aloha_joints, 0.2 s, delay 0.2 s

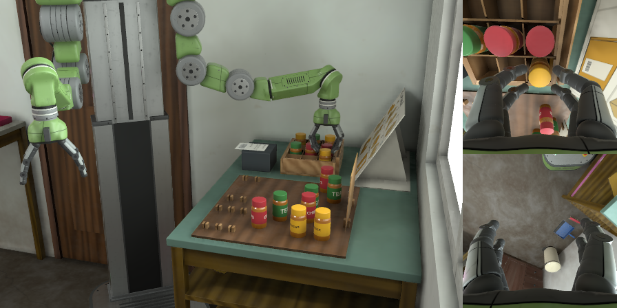R joints 9 -24 87 54 110 159 11, 462 -259 1021, 0 0 -100, 0 100 0, 126, tips 18 -74 147, 18 74 147, -18 74 147, -18 -74 147. L joints 75 1 57 41 138 122 -61, 205 655 901, 0 0 -100, 55 84 0, 40, tips 18 28 147, 18 -28 147, -18 -28 147, -18 28 147. Torso joints 781. Base. Camera 1774 -181 1502, -90 28 -33, 30 95 -2
[1.307, 0.018, 1.001, 0.708, 2.405, 2.136, -1.056, 0.32, 0.018, 0.028, 0.147, 0.018, -0.028, 0.147, -0.018, -0.028, 0.147, -0.018, 0.028, 0.147, 0.164, -0.423, 1.514, 0.947, 1.926, 2.775, 0.191, 1.00, 0.018, -0.074, 0.147, 0.018, 0.074, 0.147, -0.018, 0.074, 0.147, -0.018, -0.074, 0.147, 0.781, 0.000, 0.000, 0.000]

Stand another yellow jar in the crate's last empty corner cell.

[1.220, -0.055, 1.097, 0.758, 2.328, 2.265, -0.973, 0.32, 0.019, 0.028, 0.147, 0.018, -0.028, 0.147, -0.018, -0.028, 0.147, -0.018, 0.028, 0.147, 0.164, -0.419, 1.512, 0.945, 1.926, 2.774, 0.192, 1.00, 0.018, -0.074, 0.147, 0.018, 0.074, 0.147, -0.018, 0.074, 0.147, -0.018, -0.074, 0.147, 0.781, 0.000, 0.000, 0.000]
